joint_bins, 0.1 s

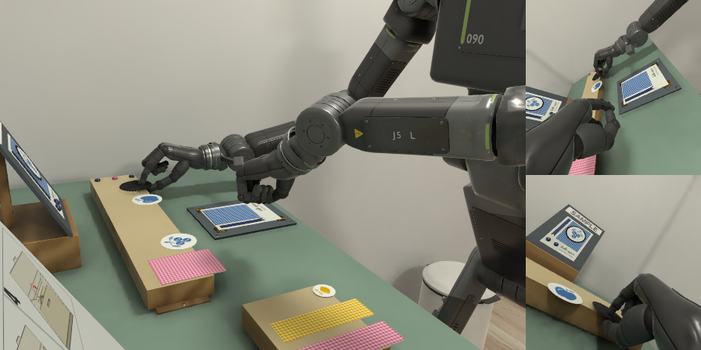R joints 6 30 -3 70 15 9 20, 562 -434 43, 76 -1 -65, 65 -11 75, 1, tips 15 34 124, 16 57 126, 7 43 74, -10 40 66, -22 39 59. L joints 65 19 -87 83 79 -39 -17, 460 -78 90, 3 -12 -99, -25 96 -12, 0, tips 33 -78 95, 29 -110 122, 5 -41 64, -10 -38 59, -22 -38 55. Torso joints 396. Base. Camera 810 545 402, -46 -83 -32, -88 47 4

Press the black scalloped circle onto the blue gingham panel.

128 128 128 128 128 128 128 0 128 130 128 128 130 128 128 128 128 128 128 128 128 128 128 128 128 128 128 128 128 128 0 128 128 128 128 128 128 128 128 128 128 128 128 128 128 128 128 128 128 128
